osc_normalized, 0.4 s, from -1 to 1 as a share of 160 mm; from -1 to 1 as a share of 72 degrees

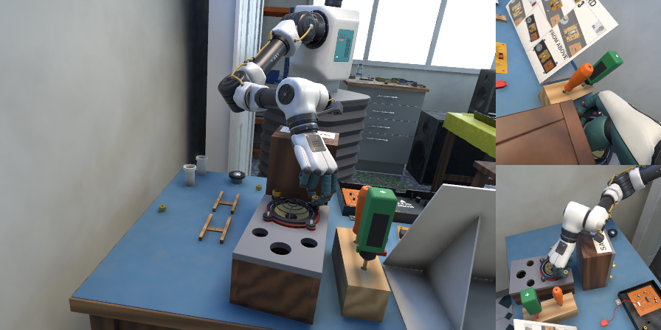R 467 -519 137, -7 2 -100, 98 -20 -7, 8, tips 16 38 123, 24 61 125, 6 61 125, -10 41 57, -21 40 52. Base. Camera 893 -1044 456, -73 58 -36, 60 80 7

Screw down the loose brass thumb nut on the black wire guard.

[-0.003, 0.000, -0.002, -0.002, 0.001, 0.114, 0.76, -0.006, -0.099, 0.033, 0.014, 0.071, 0.020, 0.001, 0.065, 0.021, 0.002, 0.001, 0.006, 0.000, 0.000, 0.000, 0.000, 0.000, 0.000]
